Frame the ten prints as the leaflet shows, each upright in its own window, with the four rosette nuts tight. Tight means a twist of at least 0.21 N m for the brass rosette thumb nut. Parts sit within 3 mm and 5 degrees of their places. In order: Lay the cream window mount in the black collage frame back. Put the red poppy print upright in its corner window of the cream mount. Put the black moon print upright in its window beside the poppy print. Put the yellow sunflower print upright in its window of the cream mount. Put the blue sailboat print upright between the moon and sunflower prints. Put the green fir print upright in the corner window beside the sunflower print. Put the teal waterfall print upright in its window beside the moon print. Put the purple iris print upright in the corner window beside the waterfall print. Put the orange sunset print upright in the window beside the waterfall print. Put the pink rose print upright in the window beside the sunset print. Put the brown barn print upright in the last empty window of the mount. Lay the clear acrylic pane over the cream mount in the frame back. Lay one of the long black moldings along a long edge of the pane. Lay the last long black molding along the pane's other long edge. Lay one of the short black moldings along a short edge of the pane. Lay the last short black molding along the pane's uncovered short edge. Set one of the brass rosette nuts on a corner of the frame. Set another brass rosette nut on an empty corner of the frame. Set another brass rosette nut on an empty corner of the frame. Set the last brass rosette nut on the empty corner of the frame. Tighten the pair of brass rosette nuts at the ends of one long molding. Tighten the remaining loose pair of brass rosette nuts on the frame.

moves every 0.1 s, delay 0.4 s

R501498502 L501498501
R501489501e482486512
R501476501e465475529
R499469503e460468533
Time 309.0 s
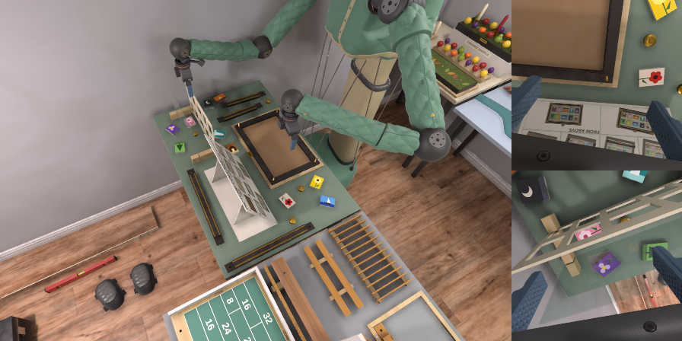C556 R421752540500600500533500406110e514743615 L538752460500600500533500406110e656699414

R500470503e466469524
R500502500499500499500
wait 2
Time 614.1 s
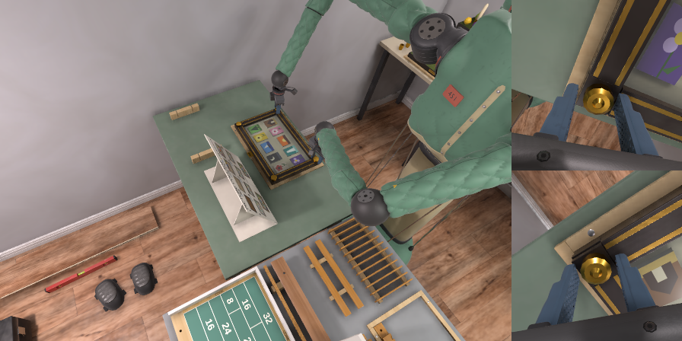C556 R535809561500600500524500403039e597652606 L581808473500600500430500572039e598711355

R502499500500444500500 L501498500500445501500
R501498500500444500500 L501499499500444501500e524532505
R501498499500444500500 L501499499500444500500
R502498499500451500500 L502499500500452500500
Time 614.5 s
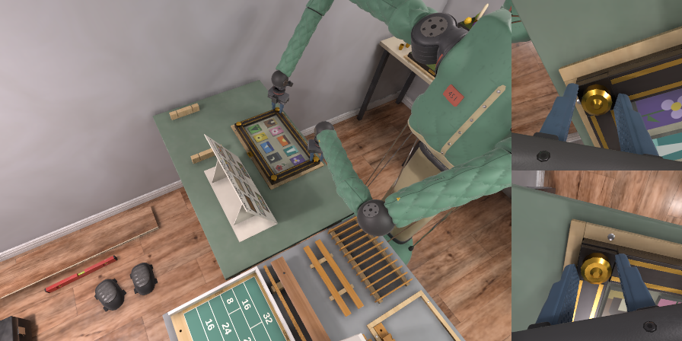C556 R535808561500600500587500451039e597652606 L581809473501600500400501497039e606724353

R502499499500471500500 L502500500500472501500
L501499500500490501500
hold
hold
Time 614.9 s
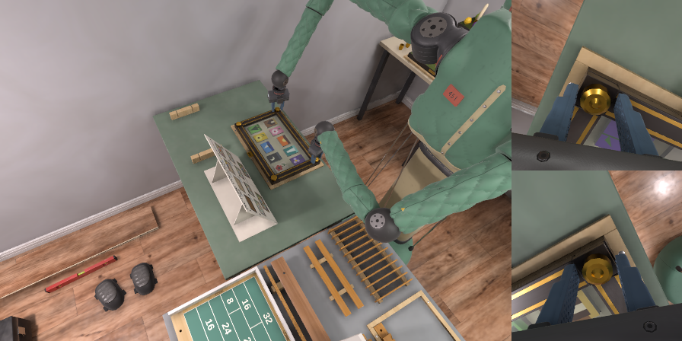C556 R535808561500600500595500530039e597652606 L581808473500600500433500426039e617738353

R501498500500523500480 L501498499500523500480e483483502
R501498500500545500500 L501498499500545500500
R502498500501555500500 L501498499500555500500
R501498499501556500500 L501499500500556500500e471465505
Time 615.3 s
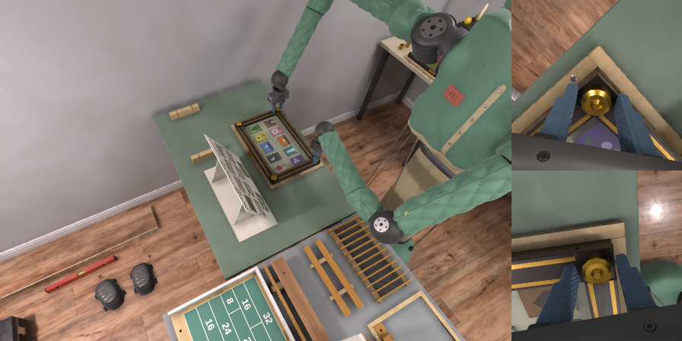C556 R535809561500600500584500554039e597652606 L581809473500600500454500411039e621743354

R501498499500481500500 L501498500500481500500
L502498499
hold
R502498500
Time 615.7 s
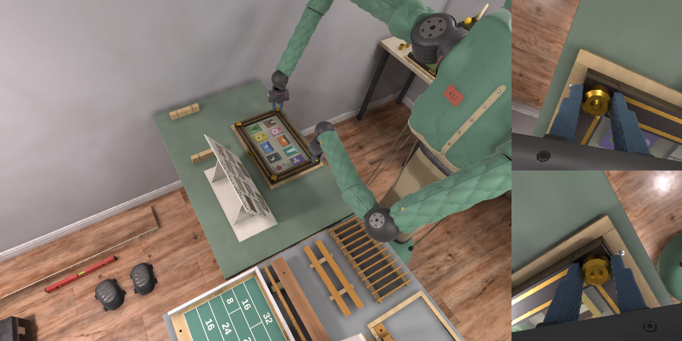C556 R535809561500600500600500505030e597652606 L581809473500600500416500445029e613734352

hold
hold
L504498499500522500500
L504498500500545500500
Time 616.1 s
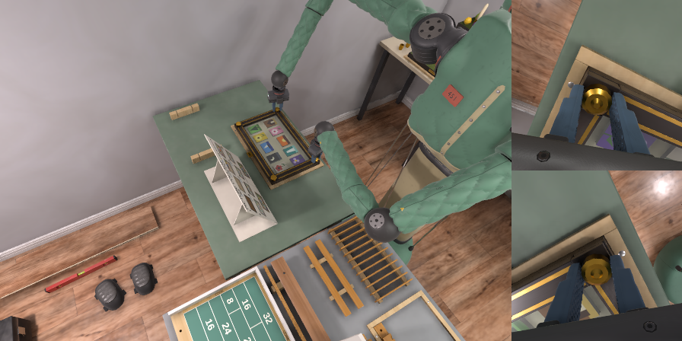C556 R535809561501600500598499521029e597652606 L581809473500600500426500433028e615736352

L504498500499556499500
L504498499499555500500e474467509
L502498500501489500500
hold
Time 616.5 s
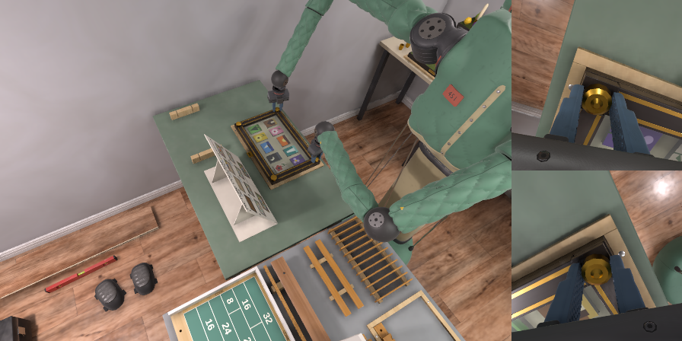C556 R535809561501600500598500521029e597652606 L581809473500600501409500458028e611731352

R502498499
L501499499500494500500
hold
R502498499500505500500 L501499500500504500500
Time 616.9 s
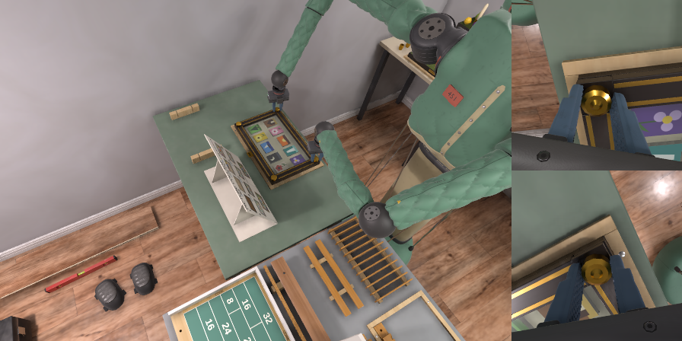C556 R535809561501600500598500522029e597652606 L581809473500600501403500477029e607726352

R502498500500524500500 L501499500499523500500
R503498500500543501500 L501499500499543500500
R503498500501553501500 L501498501499553500500e477468511
R503498500500557500500 L502498500500557500500
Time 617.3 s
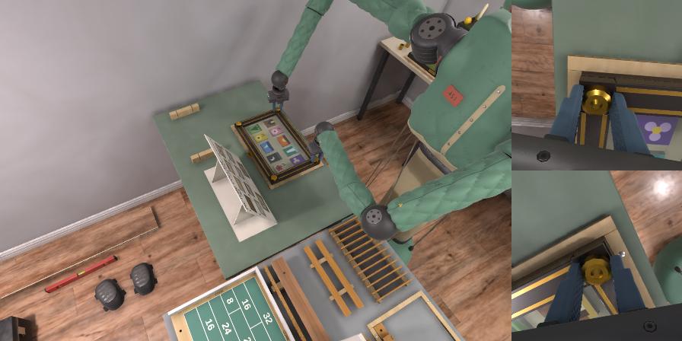C556 R535809561500600500598500521029e597652606 L581809473500600501405500467029e610730352

R502498500500558500500 L502498500500557500500
R502498500500557500500 L502498499500557501500e480468512
R502498499500547500500 L502498500500548500500
R502498499500526500500 L502498499500526500500
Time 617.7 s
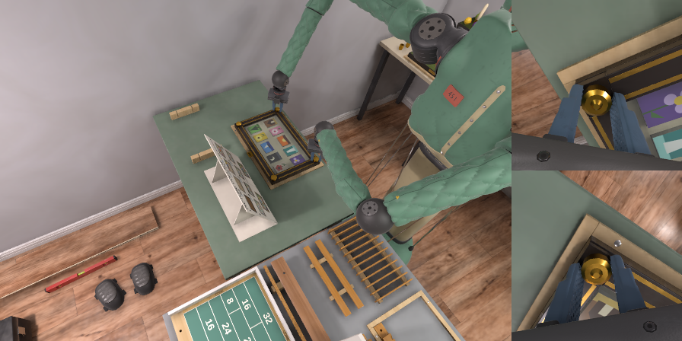C556 R535809561499600500593501462029e597651606 L581809474500600499404500526029e604721354

hold
hold
R502498499500501500514 L502498499500500499513
hold
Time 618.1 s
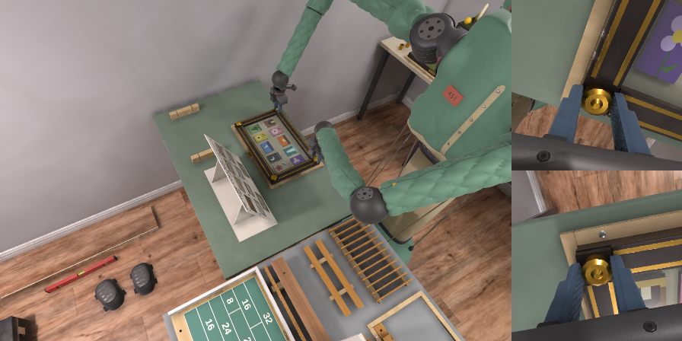C556 R535809561500600500546500411029e597651606 L581809474500600499444500583029e596708357

hold
L501498500
R501497500
R501491500 L501491500
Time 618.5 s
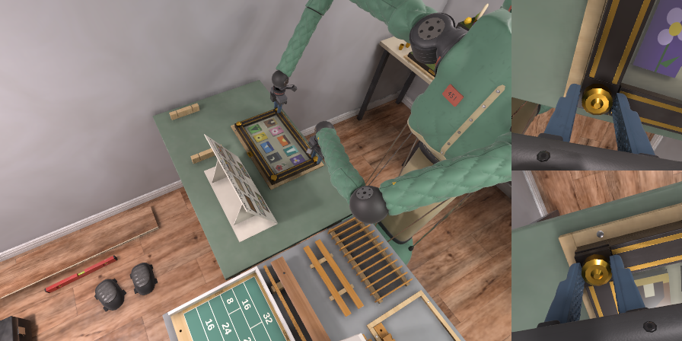C556 R535809561500600500543500410029e597651606 L581809474500600500447500585042e596707357

R502481501 L502481500
R509465504 L508465504
R517453507500500500508e530480513 L517454508500500501508
R525448511 L525449512
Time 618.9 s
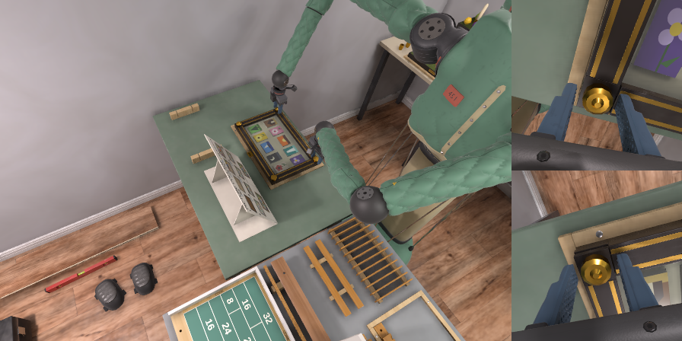C556 R535807561500600500543500410042e597651606 L581808474500600500447500585042e596707356

R528451512 L528452513500500500500
R525461512 L525461512e493486511
R517474508500500500500 L517473508
R509487504 L508486504
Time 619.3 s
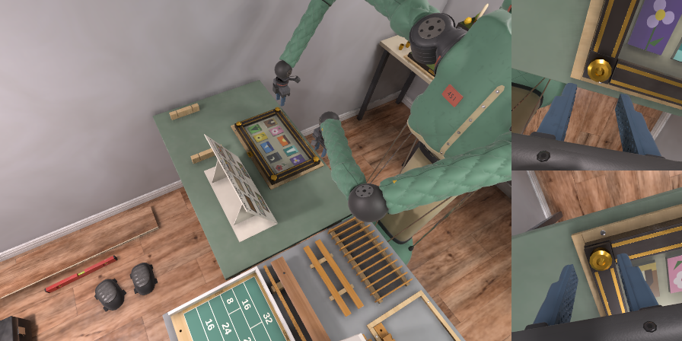C556 R539793563500600500543500410042e606643611 L585793476499600500446500584050e593702355

L503495501
hold
hold
hold
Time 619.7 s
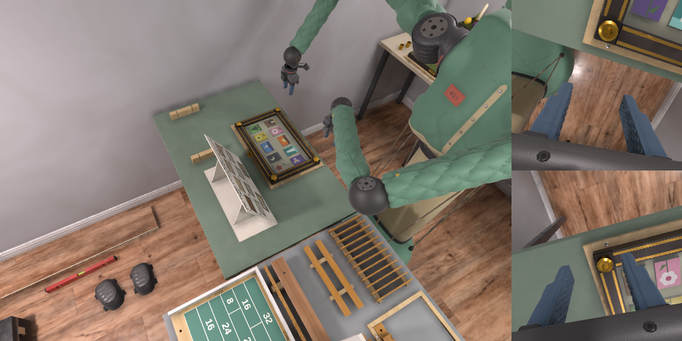C556 R548778568500600500543500410050e622632615 L594778481499600500446500584050e591695358

R503497500
R503497500 L503498500
R503497501
L502499500
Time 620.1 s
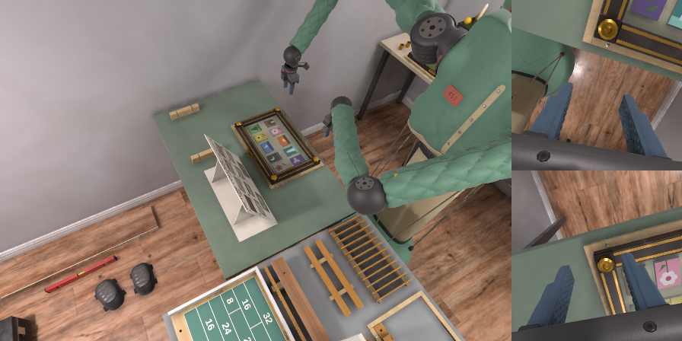C556 R548779568500600500543500410050e622632615 L594779481500600500446500584050e590695358

hold
hold
hold
R502498499
